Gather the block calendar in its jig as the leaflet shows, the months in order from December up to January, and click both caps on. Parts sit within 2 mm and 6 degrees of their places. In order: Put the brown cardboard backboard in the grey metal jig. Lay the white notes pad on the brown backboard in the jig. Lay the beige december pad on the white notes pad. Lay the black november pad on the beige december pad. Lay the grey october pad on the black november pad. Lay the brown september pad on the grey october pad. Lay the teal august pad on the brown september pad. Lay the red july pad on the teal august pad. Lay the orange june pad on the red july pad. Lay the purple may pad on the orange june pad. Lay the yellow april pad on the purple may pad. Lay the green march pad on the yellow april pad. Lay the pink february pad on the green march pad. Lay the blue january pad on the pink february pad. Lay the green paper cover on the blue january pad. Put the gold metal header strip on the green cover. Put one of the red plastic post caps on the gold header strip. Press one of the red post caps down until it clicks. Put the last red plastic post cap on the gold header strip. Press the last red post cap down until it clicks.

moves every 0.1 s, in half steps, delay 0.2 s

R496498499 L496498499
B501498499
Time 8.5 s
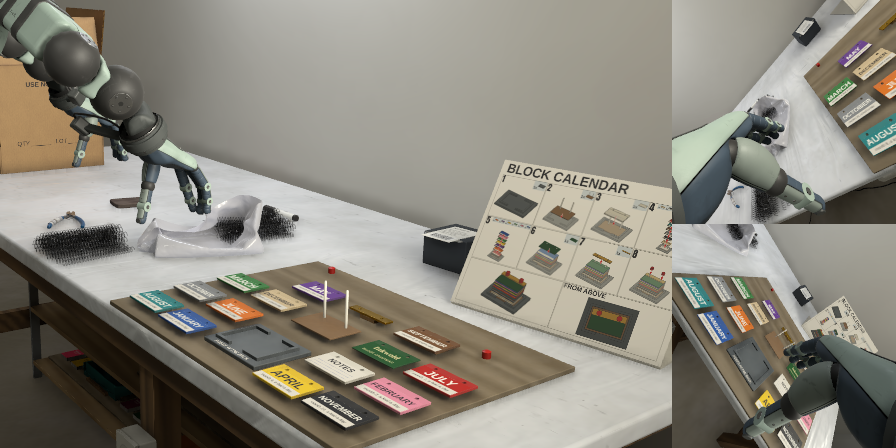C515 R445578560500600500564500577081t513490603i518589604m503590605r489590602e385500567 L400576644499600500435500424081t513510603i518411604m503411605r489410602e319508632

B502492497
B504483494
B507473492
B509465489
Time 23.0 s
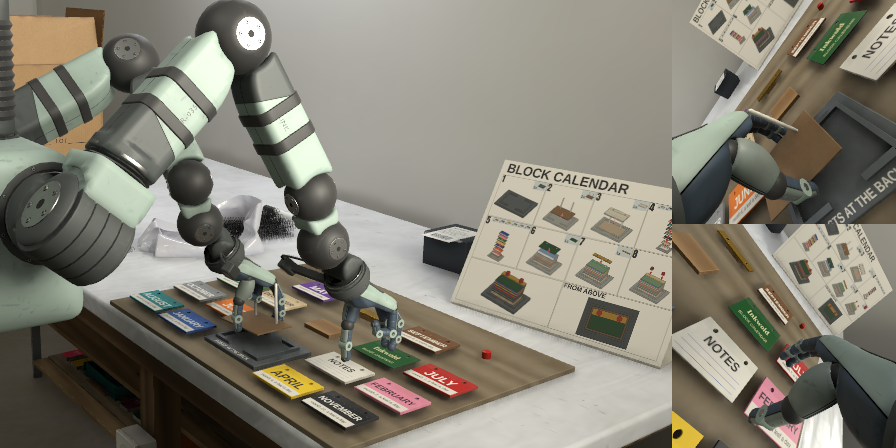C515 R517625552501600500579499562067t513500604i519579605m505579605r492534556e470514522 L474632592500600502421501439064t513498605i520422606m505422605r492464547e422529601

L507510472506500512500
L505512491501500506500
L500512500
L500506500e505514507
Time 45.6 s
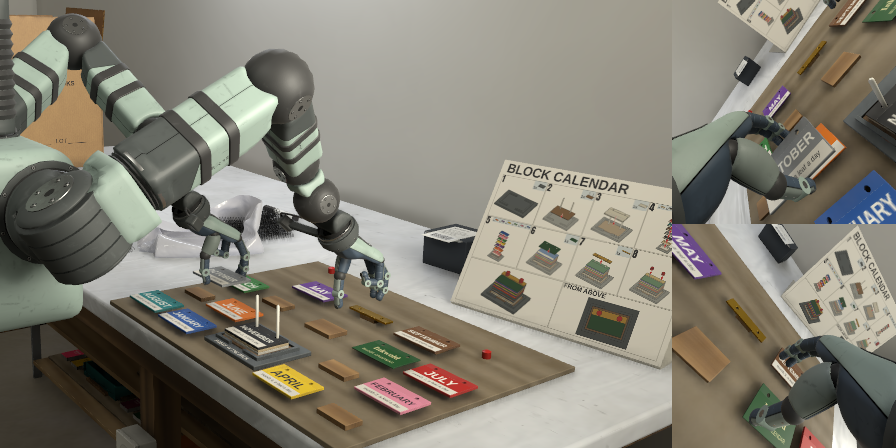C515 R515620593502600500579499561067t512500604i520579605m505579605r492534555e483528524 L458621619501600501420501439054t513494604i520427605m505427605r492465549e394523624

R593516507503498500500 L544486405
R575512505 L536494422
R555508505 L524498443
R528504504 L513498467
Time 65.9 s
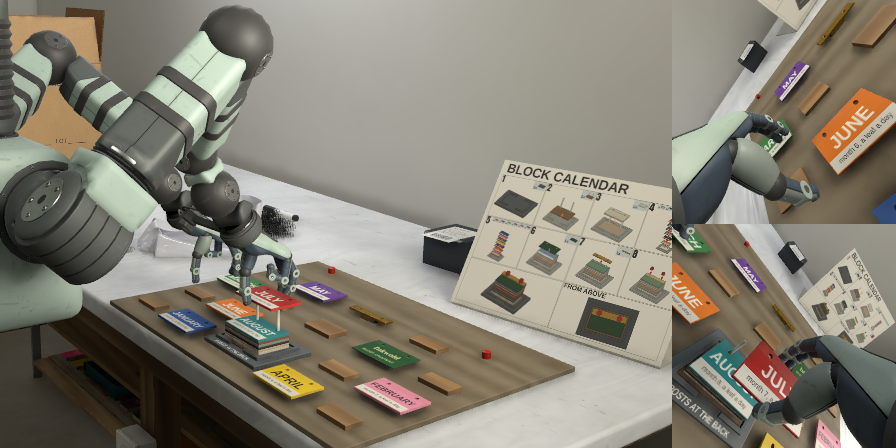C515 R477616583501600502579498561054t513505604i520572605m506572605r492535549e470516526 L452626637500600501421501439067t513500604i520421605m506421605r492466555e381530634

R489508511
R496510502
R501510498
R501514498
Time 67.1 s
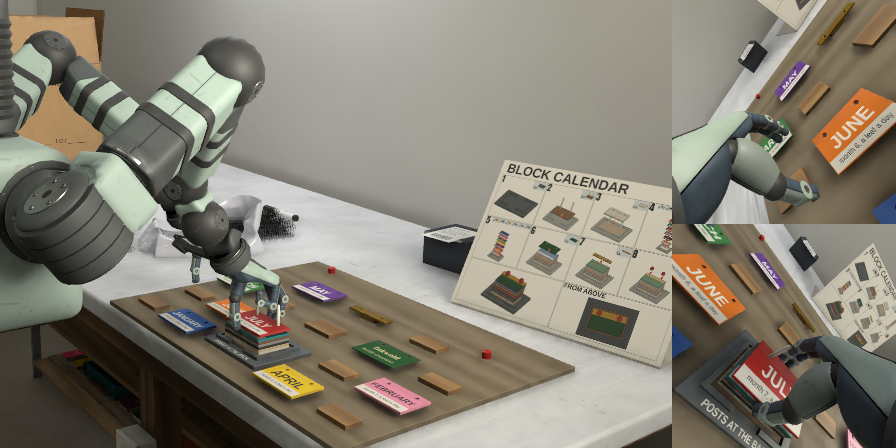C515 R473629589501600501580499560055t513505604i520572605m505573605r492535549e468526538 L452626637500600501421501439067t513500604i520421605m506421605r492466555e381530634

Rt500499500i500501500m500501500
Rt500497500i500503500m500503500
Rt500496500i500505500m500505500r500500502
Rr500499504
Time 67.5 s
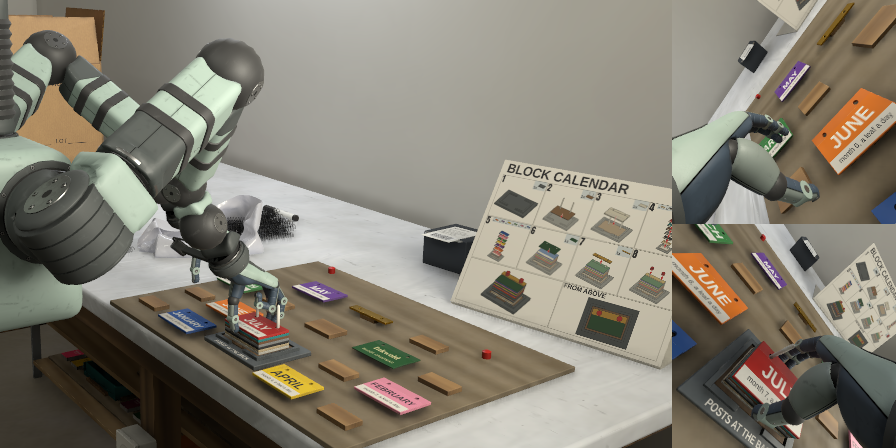C515 R473630589501600502580498560058t512504604i520574605m505574605r492535549e467526538 L452626637500600501421501439067t513500604i520421605m506421605r492466555e381530634

Rr500499505
R500484497r500499504
R500456497r500500503
R505434484 L508500486
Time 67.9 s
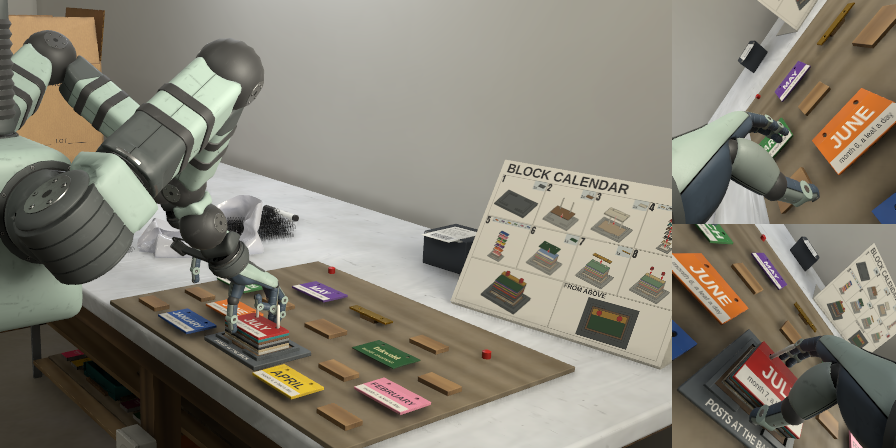C515 R473630589501600502580498560066t512500604i520578605m506578605r492534552e467526538 L452626637500600501421501439067t513500604i520421605m506421605r492466555e381530634

R517426462 L520506468
R529442437 L536510447
R541476415e542476426 L546514435
R548504403e554494428 L544520438
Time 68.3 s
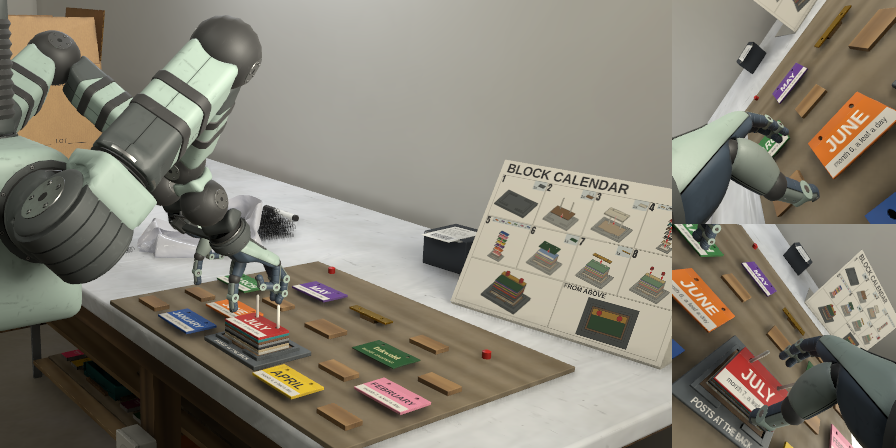C515 R474618586501600502580498560067t512500604i520578605m506579605r492534555e468518530 L454627635501600501421501439067t513500604i520421605m506421605r492466555e385530633

R549518401e557504428 L530526458
R546524402498498499500e558512423 L516530477
R544526402e561522413 L506532489
R544528405e561530403 L500528497t500496500i500504500m500503500
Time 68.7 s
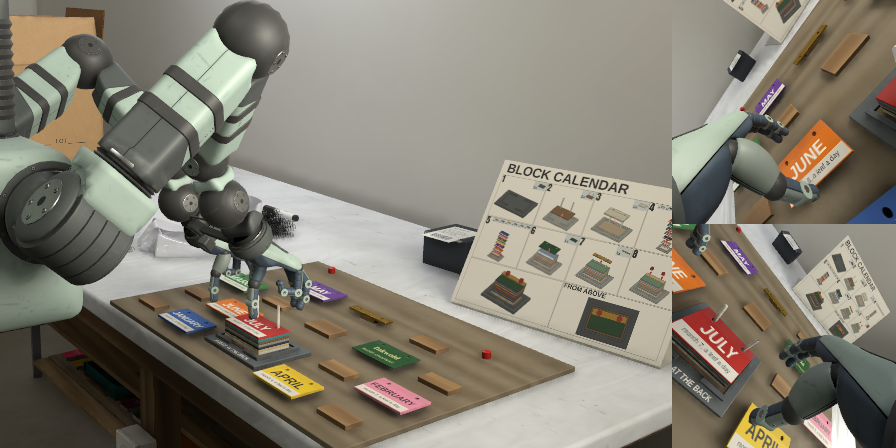C515 R483616570501600502580498560067t512500604i520578605m506579605r492534555e477514514 L462630624500600501421501439067t513500604i520421605m506421605r492466555e399532627

R547528405499500502500e556538386 L498520499t500494500i500505500m500505500
R541526415 L498510499i500505500
R529518437 Lt500494500i500505500m500505500
R516512460 Lt500495500i500505500m500505500
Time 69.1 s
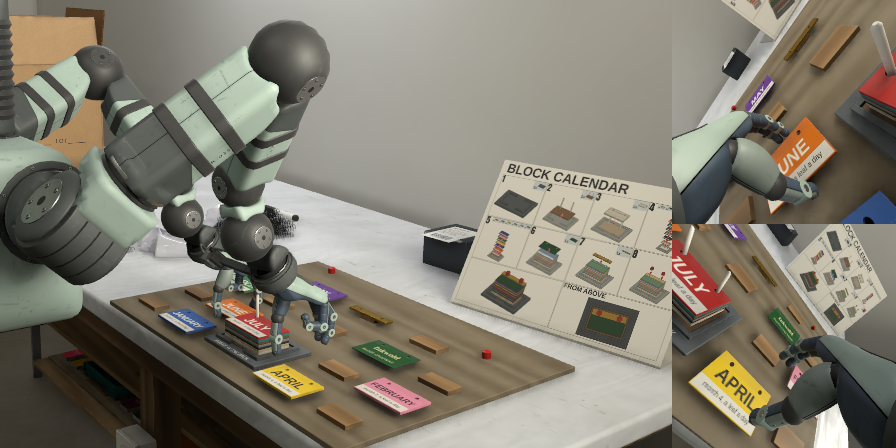C515 R494623547501600501579498561067t512500604i520578605m506579605r492534555e489520493 L463637622500600501421501439061t513498604i520424605m506423605r492466555e403536627

R505504484 Lt500499500i499500500m500505500
Lt500496500i500501500m500501500
Lt500492500i500503500m500502499r500500498
hold
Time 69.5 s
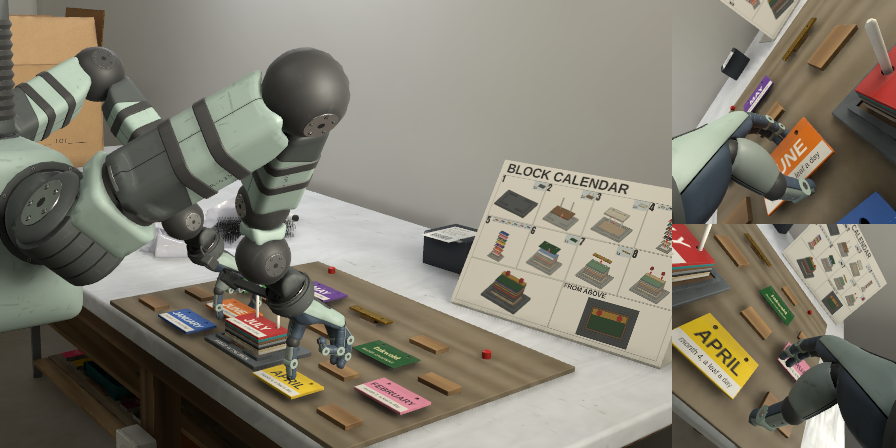C515 R499626538501600501579499561067t512500604i520578605m505579605r492534555e493525479 L463637622500600501421501439055t513495604i520427605m506427605r492466555e403536627

R498498499 Lt500492500i500504500r500500497
Lm500503500
L497498500r500500498
Lr500500498
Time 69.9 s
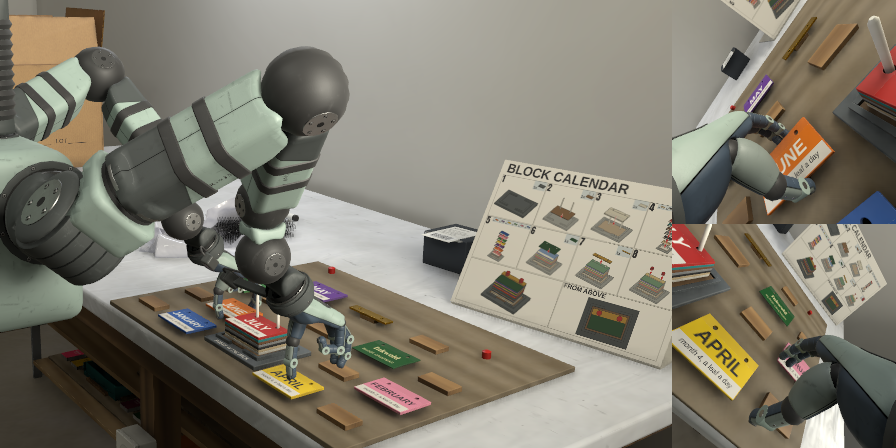C515 R499626538501600501579499561067t512500604i520578605m506579605r492534555e493525480 L463638622500600501421501439055t513494604i520427605m506427605r492466554e403536627

hold
hold
L498476496i499504500r500499498
L500452490
L506432469e493458479
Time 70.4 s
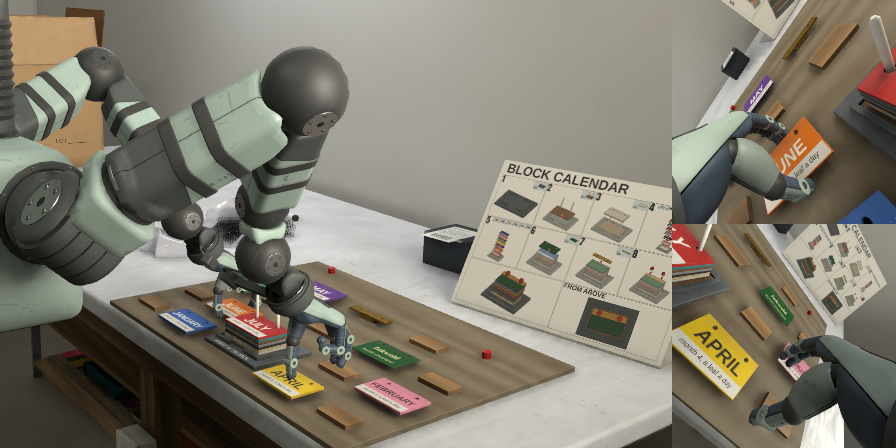C515 R499625538501600501579499561067t512500604i520578605m506579605r492534555e493525480 L463637622501600501421501439055t513494604i520427605m506427605r492466551e403536627

L512428446e507454465
L517430427e521452450
L520440416
L522458410
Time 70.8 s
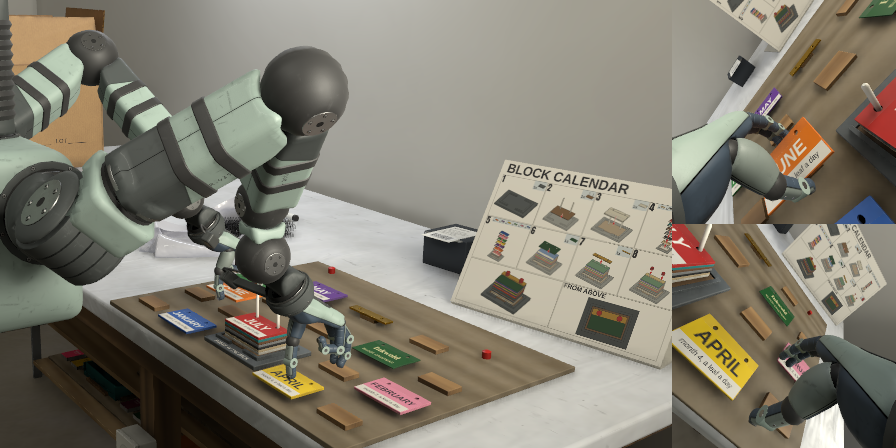C515 R499625538501600501579499561067t512500604i520578605m505579605r492534555e493525480 L464625616501600501421501439055t513494604i520427605m506427605r492465549e402528623

L521478408
L518492422
L512498446
L505500474
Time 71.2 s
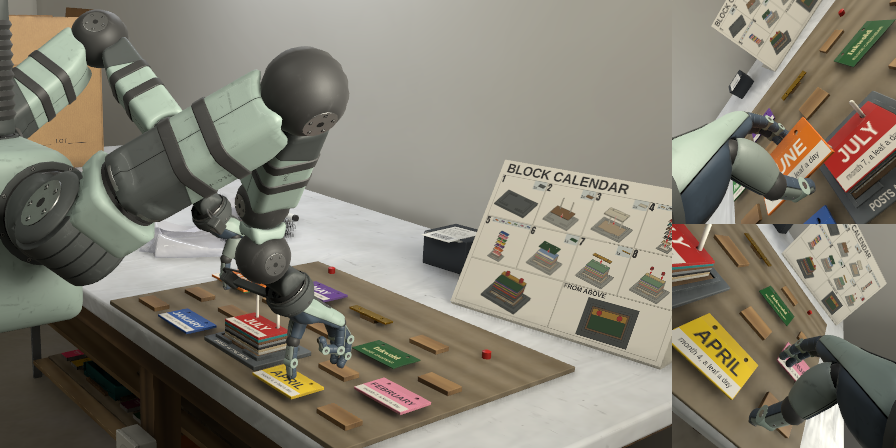C515 R499625538501600501579499561067t512500604i520578605m506579605r492534555e493525480 L469616598501600501421501439055t513494604i520427605m506427605r492465549e410520609

L499498492500502500500
L497498500
hold
L500500497
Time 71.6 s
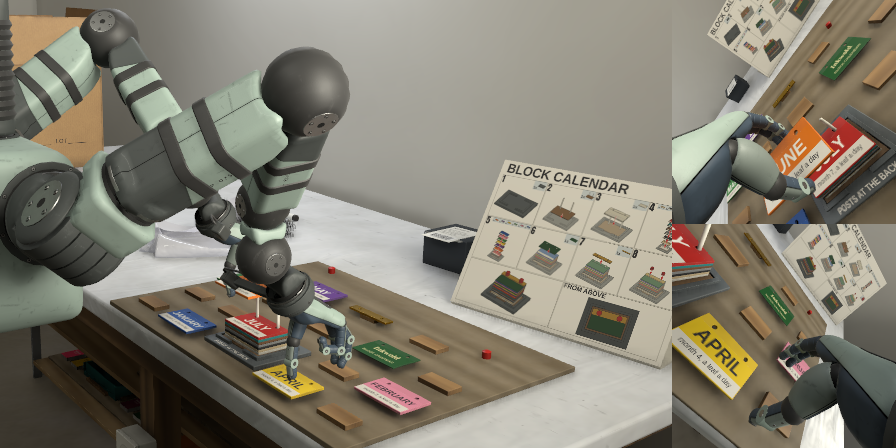C515 R499626538501600501579499561067t512500604i520578605m506579605r492534555e493525480 L471616591500600501421501439055t513494604i520427605m506427605r492465549e414520603

L511502483
L522504472502498501500
L525506468
L517508475
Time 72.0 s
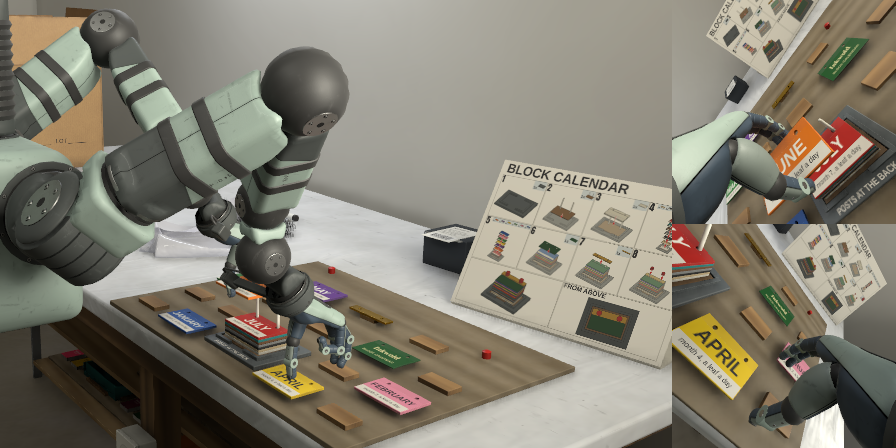C515 R499625538501600501579499561067t512500604i520578605m506579605r492534555e493525480 L472616590500600501420501440055t513494604i520427605m506427605r492465549e415520602

L508508486t502492500m499504500
L501510496
L497512500
L497514500
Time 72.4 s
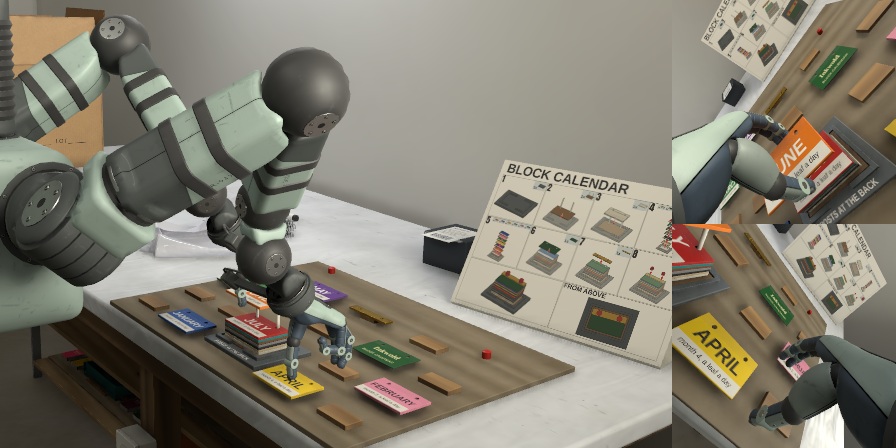C515 R499626538501600501579499561067t512500604i520578605m506579605r492534555e493525480 L476618584499600502421501439055t513494604i520427605m506427605r492465549e420522597

L497522500t499492500
L497532500e518528506
L497538500t499493500i500505500m500503500
L496536502t500496500
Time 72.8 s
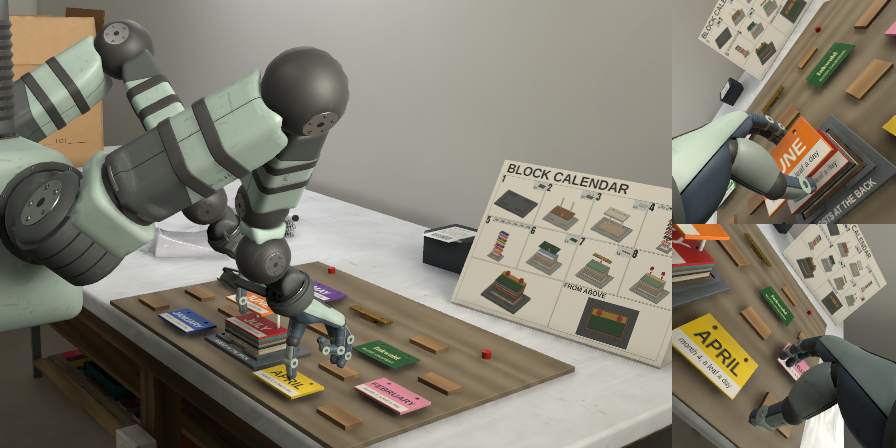C515 R499625538501600501579499561067t512500604i520578605m506579605r492534555e493525480 L476622584500600502421501439051t514492604i519428605m505429605r492465549e421524597

L496524502t500501500i500499500m500499500
L492524501t500504500i500496500
Lt500505500m500497500
Li500497500
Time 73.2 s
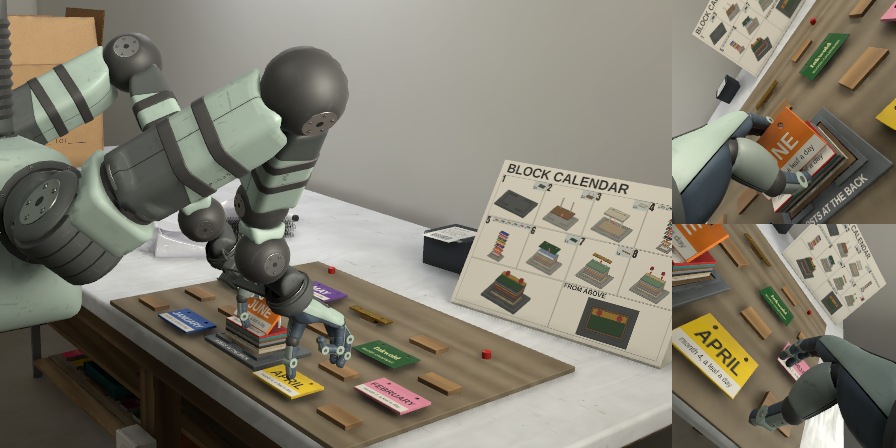C515 R499625537501600501579499561067t512500604i520578605m506579605r492534555e493525480 L476628584500600503421502439043t513487605i519432605m505431605r492466548e425529597

Lt501503500i500497500m500498500
Lt501504500i500496500m500495500
Lt500508500i500492500m500490501r500500503
Li500492500m500489501r500501504
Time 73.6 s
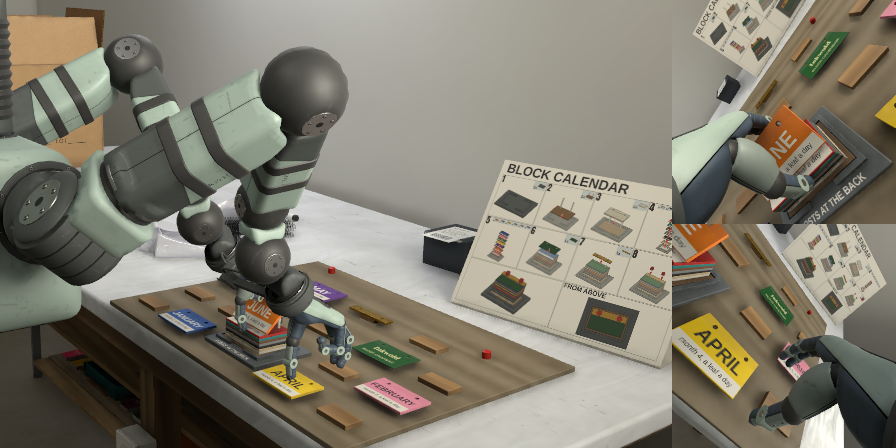C515 R499625538501600501579499561067t512500604i520578605m506579605r492534555e493525480 L476628584501600503421502439051t513492605i519427605m505430605r492466547e425529597

Lm500491500r500500508
Lm500499500r499499509
L499496502i501500500r499498508
L498478503m500503500r499498507
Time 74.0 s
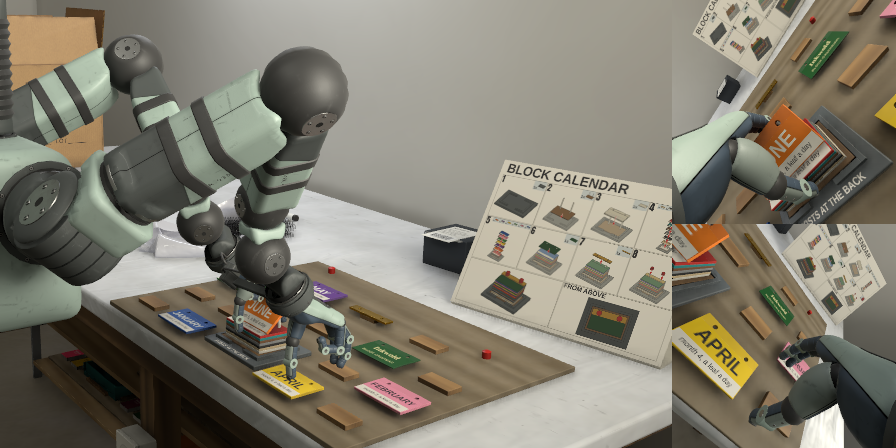C515 R499625538501600501579499561067t512500604i520578605m506579605r492534555e493525480 L476628584500600503421502439068t513499605i519418605m505419606r492468550e425529596

L499460502497502500500i501504501r499497506
L497450500r500498504
L494450498i500503500r500500499
L494454498r501501497
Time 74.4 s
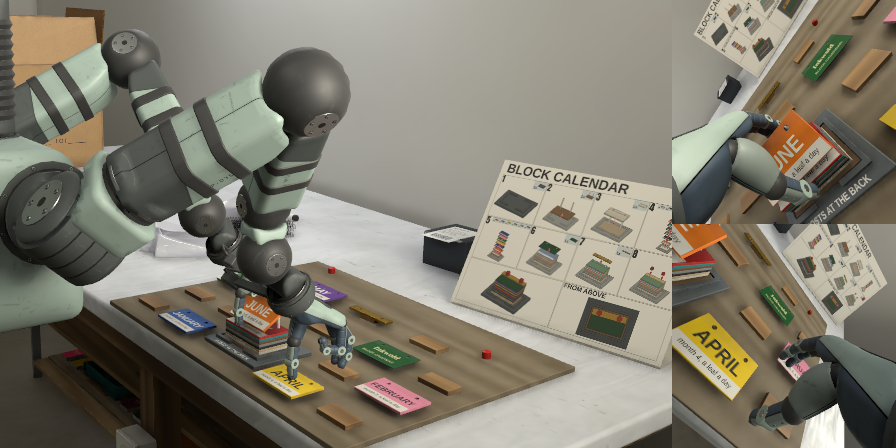C515 R499626538501600501579499561067t512500604i520578605m506579605r492534555e493525480 L476626585500600503421501439068t513500605i520418605m505421605r491466557e423526597

L488468493
L476486489
L474502487r500500499
L485512493
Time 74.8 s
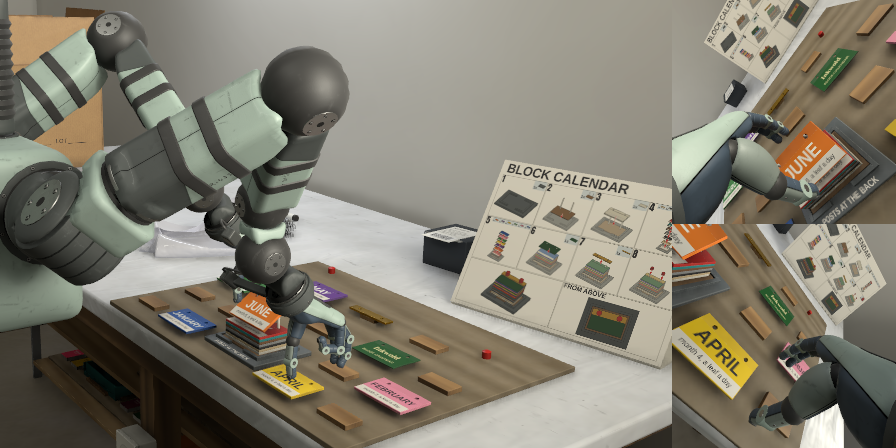C515 R499625538501600501579499561067t512500604i520578605m506579605r492534555e493525480 L475616584500600502420501440066t513500605i520421605m505421605r492466557e418520597

L494518498
L499520502
L500518500
L497518500
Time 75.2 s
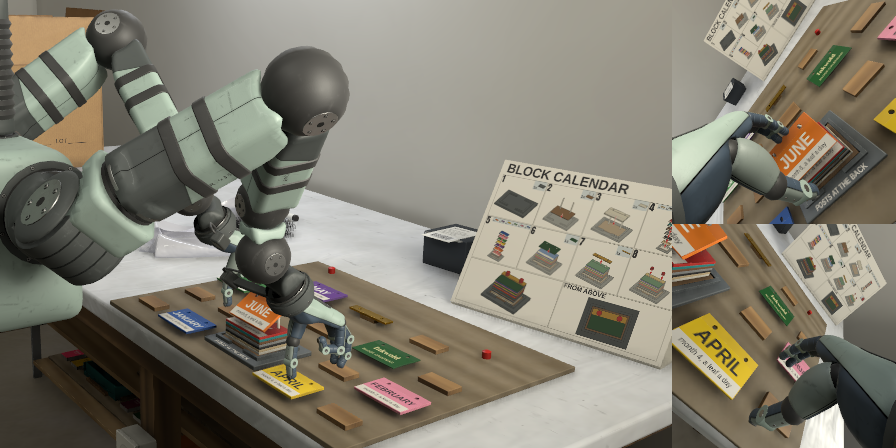C515 R499625538501600501579499561067t512500604i520578605m506579605r492534555e493525480 L472617582500600502420501440066t513500605i520421605m505421605r492466556e419520596

L497518500
L497518500
L497518500
L497518500
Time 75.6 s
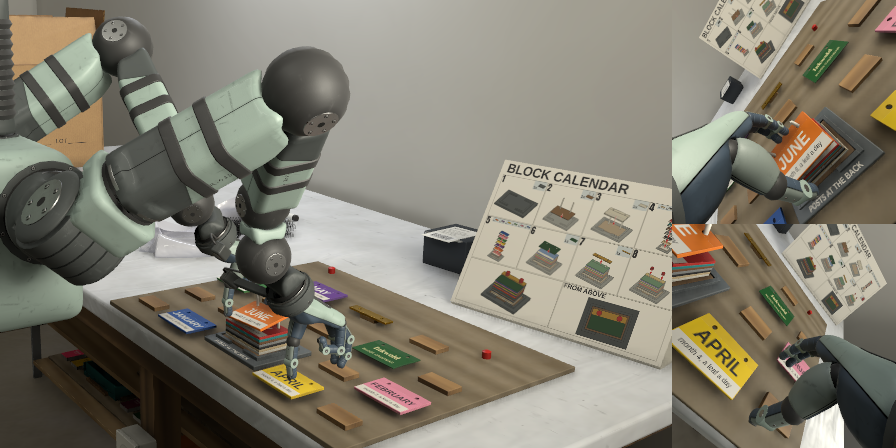C515 R499625538501600501579499561067t512500604i520578605m506579605r492534555e493525480 L472622582500600502420501440066t513500605i520421605m505421605r492466556e421523596

L497518500
L497516500
L496510499
L494504501
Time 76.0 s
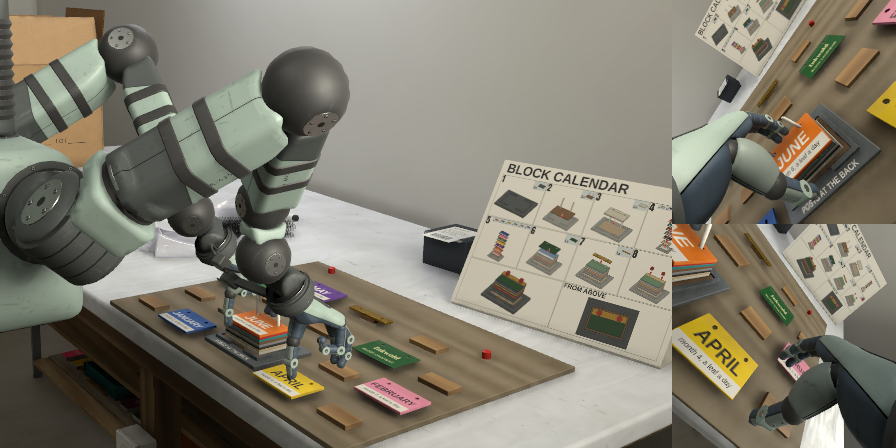C515 R499625538501600501579499561067t512500604i520578605m506579605r492534555e493525480 L472625582500600502420501439066t513500605i520421605m505421605r492466556e423526595

hold
hold
hold
hold
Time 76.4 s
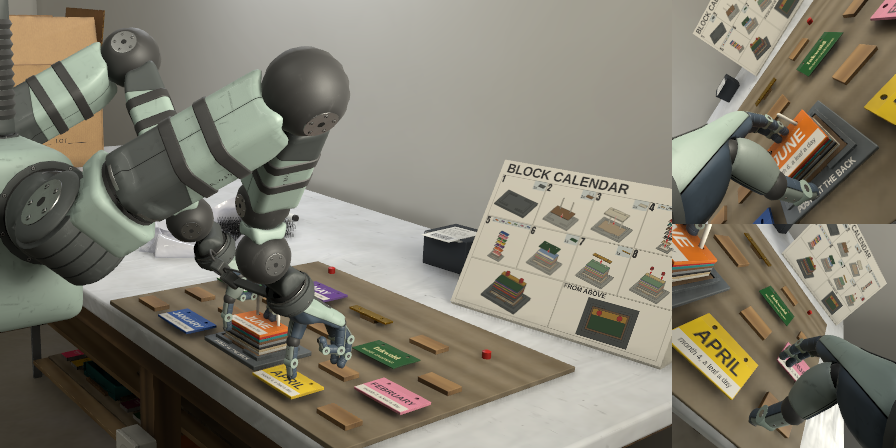C515 R499625538501600501579499561067t512500604i520578605m506579605r492534555e493525480 L472627582500600502420501440066t513500605i520421605m505421605r492466556e424526595

L496470502e484486510
L499442507e469468517
L512438537e460470532
L525454568e462486549
L537478592498500499500
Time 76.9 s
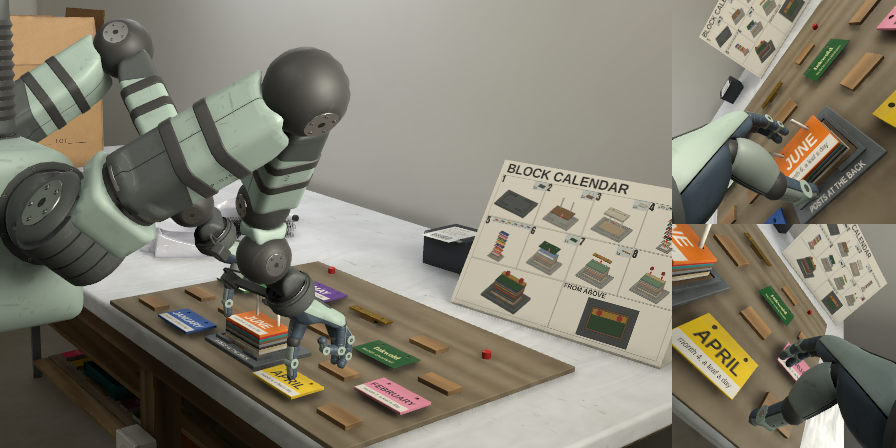C515 R499625538501600501579499561067t512500604i520578605m506579605r492534555e493525480 L472620584500600502420501440066t513500605i520421605m505422605r492466556e420523597

L542498602
L543512604
L541516603
L540518602
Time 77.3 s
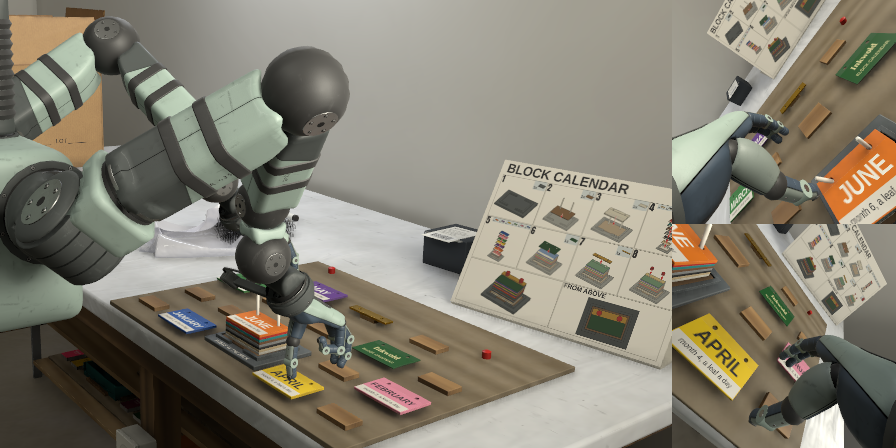C515 R499626538501600501579499561067t512500604i520578605m506579605r492534555e493525480 L481616603500600502420501439066t513500605i520421605m505422605r492466556e414523608

L540518602
L540518602
L541518600500498497500
L541518600
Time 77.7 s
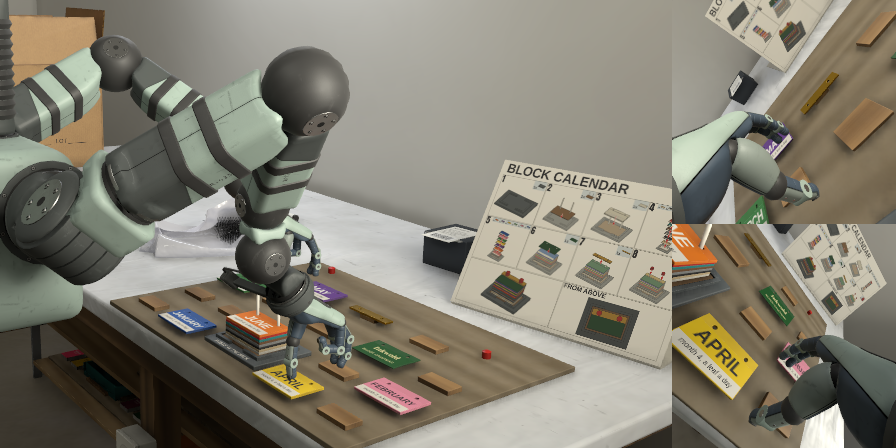C515 R499625538501600501579499561067t512500604i520578605m506579605r492534555e493525480 L490621625500600502420501439066t513500605i520421605m505422605r492466556e413530616

L539518596
L531514577
L521510557
L509502530
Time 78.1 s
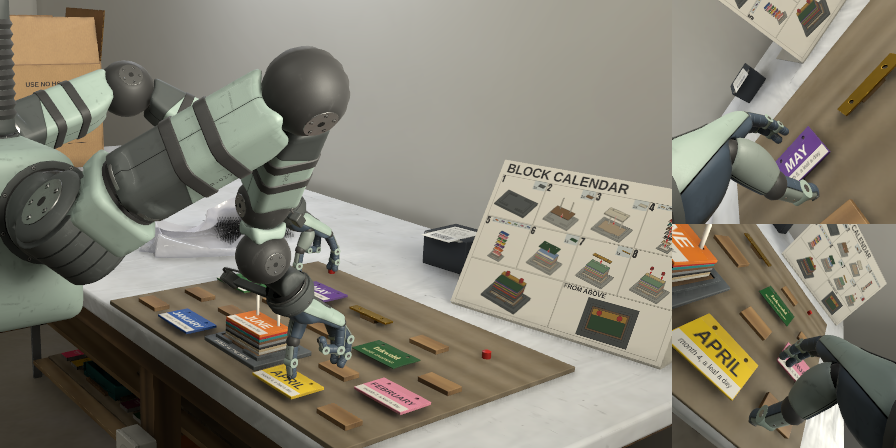C515 R499625538501600501579499561067t512500604i520578605m506579605r492534555e493525480 L499625645500600501421501439066t513500605i520421605m505422605r492466556e416541618

hold
hold
hold
L498526499500500500500
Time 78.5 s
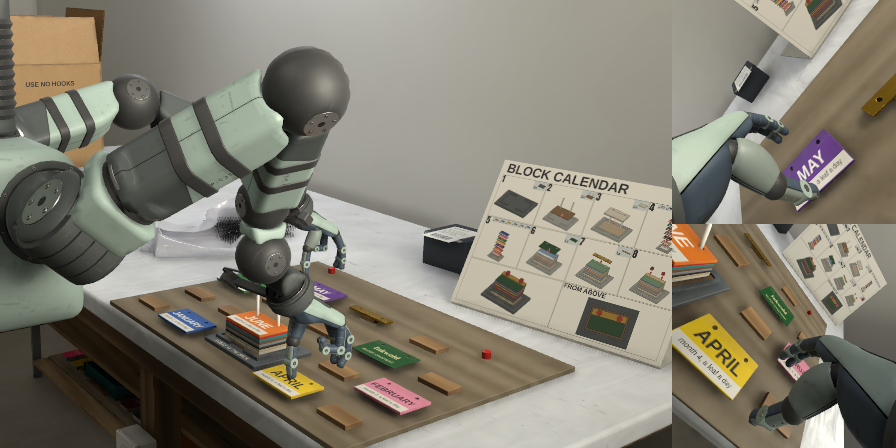C515 R499625538501600501579499561067t512500604i520578605m506579605r492534555e493525480 L501626651501600501421501439066t513500605i520421605m505422605r492466556e419546618

L500550500
L498556499
L499540502500502500500t500498500i499502500m500502500
L498524499t500495500i499506500m500505500
